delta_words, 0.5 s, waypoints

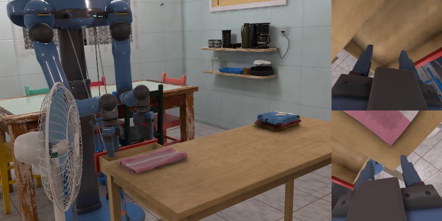R -250 511 1491, 2 100 7, -19 7 -98, 58. L -125 518 1718, 3 100 -6, -96 4 29, 58. Base. Camera 1348, -1 22 98, 100 4 0

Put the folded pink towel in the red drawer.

R right 60 near 49 tipaway 1 cw 30 tipright 1 L right 112 up 6 near 131 tipaway 1 ccw 35 tipleft 6 B500500500
